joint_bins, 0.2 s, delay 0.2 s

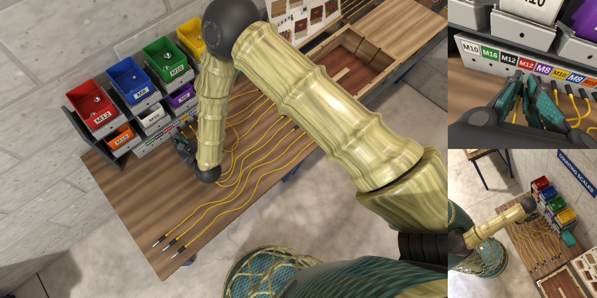R joints 100 6 17 110 10 76 -16, 754 -144 64, 89 -9 -44, -11 -99 -1, 12. Torso joints 770. Camera 306 33 984, 29 -28 -92, -72 -70 -2

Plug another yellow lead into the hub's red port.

126 127 128 122 128 129 129 0 128
